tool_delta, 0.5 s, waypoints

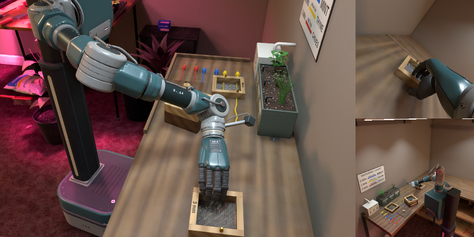R 108 641 529, -1 93 -37, -1 -37 -93, 35, tips 15 22 124, 21 72 126, 4 72 125, -12 72 122, -28 74 109. Base. Camera 668, 0 60 80, 100 0 0

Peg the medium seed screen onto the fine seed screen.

R500500500500500500465t503535494i501487500m500488500r500501500l500501500 B500500500
